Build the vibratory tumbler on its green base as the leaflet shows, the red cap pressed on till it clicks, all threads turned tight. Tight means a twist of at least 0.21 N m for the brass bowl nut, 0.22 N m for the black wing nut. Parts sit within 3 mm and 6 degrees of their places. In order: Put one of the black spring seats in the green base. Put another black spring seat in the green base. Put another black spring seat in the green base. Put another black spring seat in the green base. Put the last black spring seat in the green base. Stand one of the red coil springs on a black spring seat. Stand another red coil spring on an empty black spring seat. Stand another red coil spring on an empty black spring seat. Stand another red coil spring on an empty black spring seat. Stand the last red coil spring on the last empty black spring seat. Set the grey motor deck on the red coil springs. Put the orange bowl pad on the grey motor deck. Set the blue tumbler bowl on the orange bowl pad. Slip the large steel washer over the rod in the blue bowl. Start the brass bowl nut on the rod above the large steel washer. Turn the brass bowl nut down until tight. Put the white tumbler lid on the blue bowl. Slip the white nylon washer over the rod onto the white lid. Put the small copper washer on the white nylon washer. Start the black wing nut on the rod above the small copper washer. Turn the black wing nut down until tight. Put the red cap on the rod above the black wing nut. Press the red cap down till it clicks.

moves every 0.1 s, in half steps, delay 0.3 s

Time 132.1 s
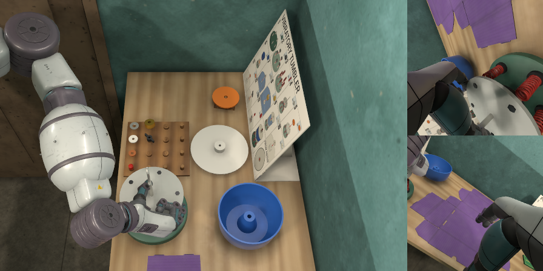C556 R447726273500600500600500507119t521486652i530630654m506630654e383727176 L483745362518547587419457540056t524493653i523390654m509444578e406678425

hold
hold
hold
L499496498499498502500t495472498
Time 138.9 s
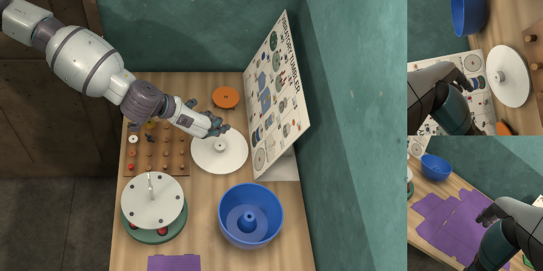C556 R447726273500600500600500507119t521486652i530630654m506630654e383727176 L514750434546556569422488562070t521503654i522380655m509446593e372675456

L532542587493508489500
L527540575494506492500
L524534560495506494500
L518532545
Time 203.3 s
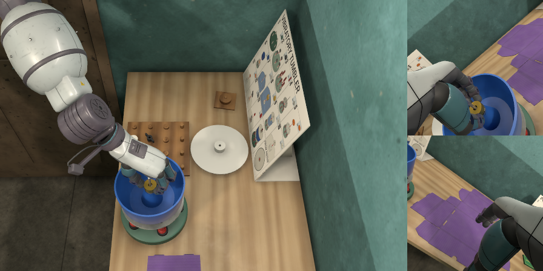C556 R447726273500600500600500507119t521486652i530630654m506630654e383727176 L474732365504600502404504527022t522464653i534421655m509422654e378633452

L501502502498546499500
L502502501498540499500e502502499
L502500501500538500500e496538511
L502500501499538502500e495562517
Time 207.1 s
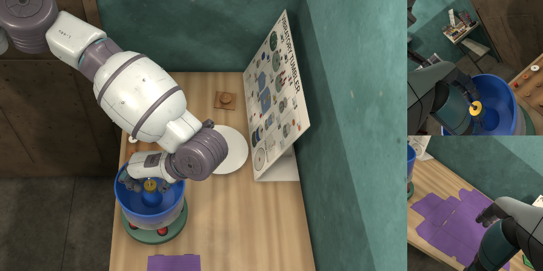C556 R447726273500600500600500507119t521486652i530630654m506630654e383727176 L474733364497600500598503483038t522471653i534413655m509413654e416649415

L501502504500396500500
L501500504498390499500e441508578
L501498504498388499500
L499498504496386499500e418494592
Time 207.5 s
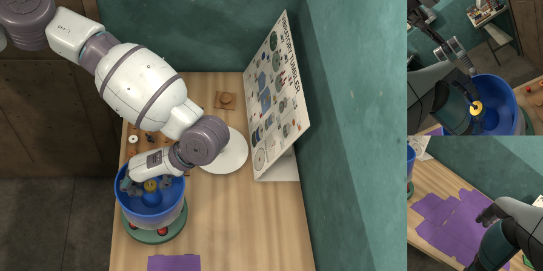C556 R447726273500600500600500507119t521486652i530630654m506630654e384727176 L475733364497600500595502532038t521471653i533413655m509413654e411651423

L496502505496388499500
L499498504497390497500e405486586
L499496504497396497500
L496498501495410496500e424470556
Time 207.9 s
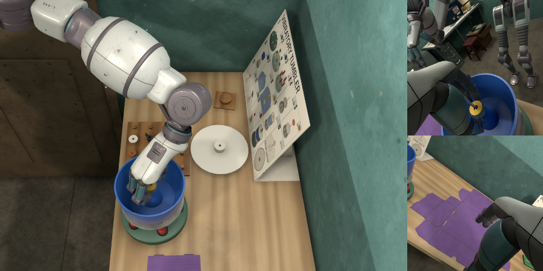C556 R447726273500600500600500507119t521486652i530630654m506630654e383727176 L475733365498600499541502591038t521471653i533413655m509413654e395650441

L496498501497424495500
L498498499499432496500
L500498500499442498500e474450511
L498500499497454497500
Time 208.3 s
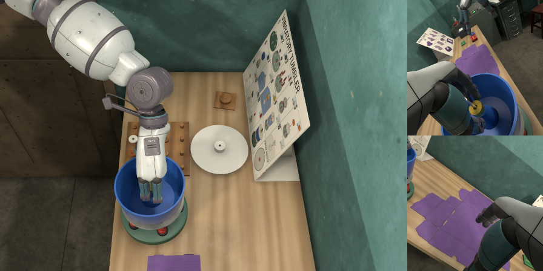C556 R447726273500600500600500507119t521486652i530630654m506630654e383727176 L475733365500600498472502596038t521471653i533413655m509413654e381643452

L498500499499460498500
L496502499501462498500
L498498499501462498500e497474495
L498498499500460500500e492506506
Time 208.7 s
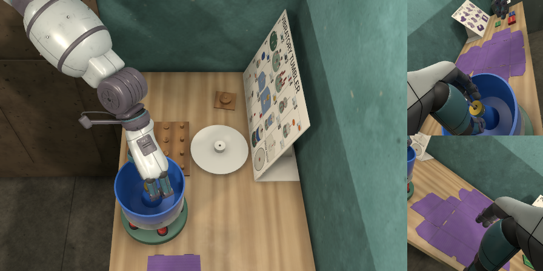C556 R447726273500600500600500507119t521486652i530630654m506630654e383727176 L475733365502600498437503577038t521471653i533413655m509413654e378633452

L498502499500456500500e487538517
L498502499501452498500e488558517
L502498501501450498500e488564517
L502498501501450498500e500556506
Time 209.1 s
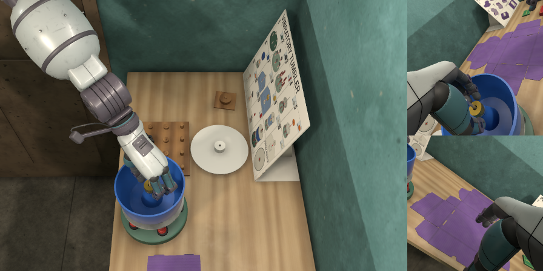C556 R447726272500600500600500507119t521486652i530630654m506630654e384727176 L474733365502600498417503556038t521471653i533413655m509413654e376633453

L500500500502440499500
L498500499502426499500
L499500498502414499500e558512461
L499500496502402501500
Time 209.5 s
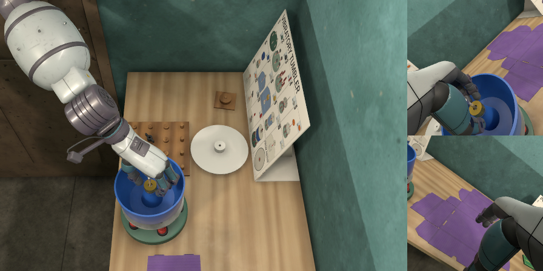C556 R447726273500600500600500507119t521486652i530630654m506630654e383727176 L474733365503600499402504522038t521471653i533413655m509413654e376643455

L501500496502394501500e594504426
L499504496504390501500e602500412
L501500496506388502500e600498405
L499500496505388504500e589512408
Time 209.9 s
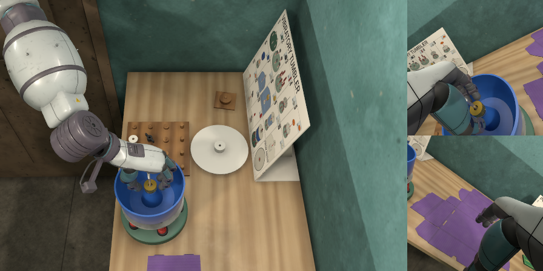C556 R447725273500600500600500507119t521486652i530630654m506630654e383726176 L474732365504600500410503457038t521471653i533413655m509413654e390646445

L499500496505392506500e575504412
L499500498503408505500e560474420
L499498498503432503500e543452436
L498498499503462503500
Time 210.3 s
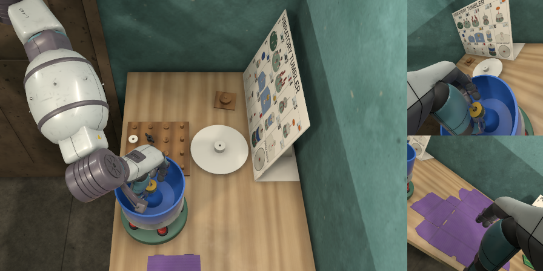C556 R447726273500600500600500507119t521486652i530630654m506630654e384727176 L474733365503600502470503405038t521471653i533413655m509413654e407647428

Le512486481
hold
hold
Lt500499500i500502500m500502500
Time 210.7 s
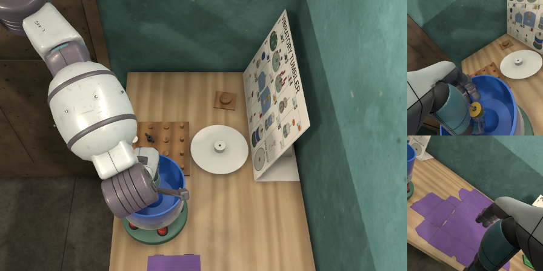C556 R447726272500600500600500507119t521486652i530630654m506630654e383727176 L474733364501600503511503401038t521471653i533413655m509413654e413641419

Lt500495500i500505500m500505500
Lt500492500i500509500m500508500
Lt500490500i500505500m500505500
Lt500502500i500505500m500505500
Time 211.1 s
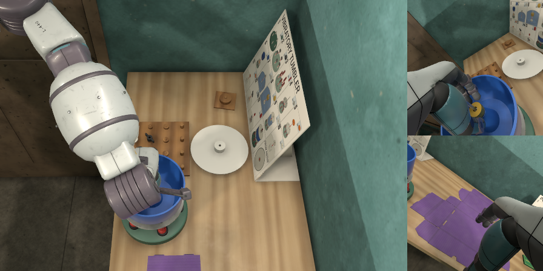C556 R447726273500600500600500507119t521486652i530630654m506630654e383727176 L474733365500600504511504401036t522471653i533414655m509414654e413640419

Lt500501500i500501500m501500500
Lt500494498i500504499m500503499
Lt501485496i499506498m500505498
L498500499500506500500t501481495i499507497m499507497
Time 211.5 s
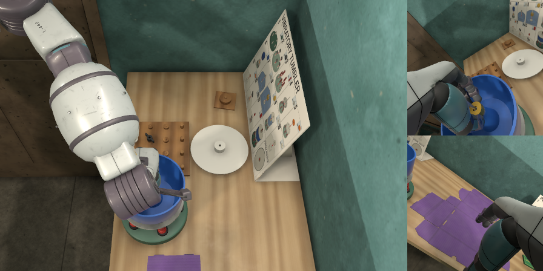C556 R447726273500600500600500507119t521486652i530630654m506630654e383727176 L474733364500600504511504401026t522467653i533421655m509421655e413640419

L498500499499530502500t501483496i499507498
L499500502499558502500t501483496i499508498m500507498
L497500503499584502500t501484496e464472543
L497500503500602500500m500506498
